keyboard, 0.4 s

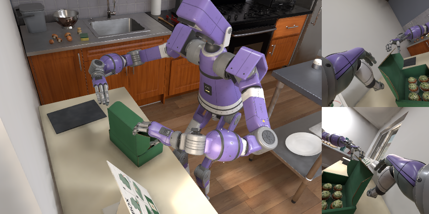R -221 706 959, 26 73 -63, 14 -68 -72, 69, tips 15 5 124, 21 89 125, 4 88 126, -12 89 122. L -29 706 738, -59 73 34, 70 67 -24, 69, tips 15 -5 124, 21 -88 125, 4 -89 125, -12 -89 122. Base. Camera 1772, 3 60 80, 100 -5 0

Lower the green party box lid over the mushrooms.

R> d26 f7 s30 L> a26 f7 w31 q1
